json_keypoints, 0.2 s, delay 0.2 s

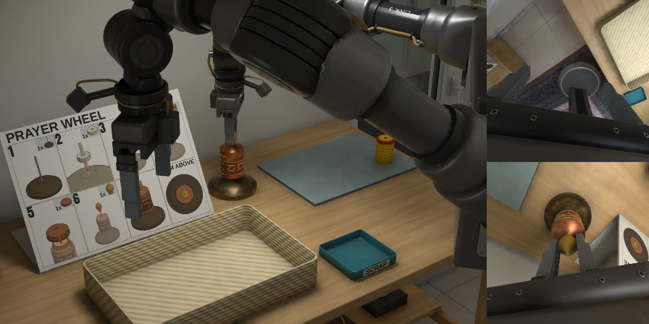R 640 -477 142, 0 0 -100, -8 100 0, 26. L 553 282 434, 0 0 -100, 0 -100 0, 110. Base. Camera 188 1190 982, 22 -86 -47, -97 -24 -1
{"right": {"points": [640.2, -477.4, 261.6, 642.0, -500.2, 141.6, 638.5, -454.6, 141.6]}, "left": {"points": [552.8, 282.1, 554.3, 552.7, 217.2, 434.3, 552.6, 347.2, 434.4]}, "base": [0.0, 0.0, 0.000]}

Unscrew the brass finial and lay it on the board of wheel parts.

{"right": {"points": [639.4, -478.0, 262.6, 647.9, -483.0, 142.6, 630.9, -472.6, 142.6]}, "left": {"points": [551.7, 283.0, 553.3, 551.6, 217.9, 433.3, 551.6, 347.9, 433.3]}}
